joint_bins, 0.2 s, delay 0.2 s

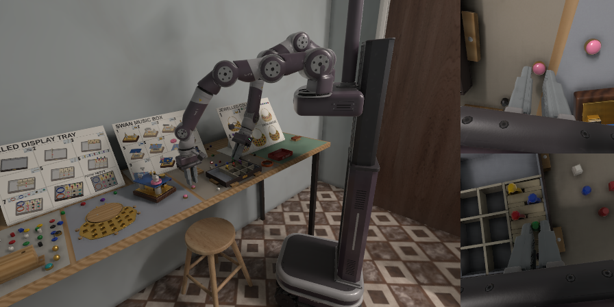R joints -35 56 44 68 142 24 13, 424 139 52, 26 50 -83, 89 -46 0, 11. L joints 24 91 -12 66 1 35 -52, 524 389 35, -1 -1 -100, 46 89 -1, 18. Torso joints 897. Base. Camera -18 1133 497, 40 -84 -36, -91 -40 -7

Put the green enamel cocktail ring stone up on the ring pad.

128 129 128 127 128 128 128 1 128 128 128 128 128 128 128 49 128 128 128 128
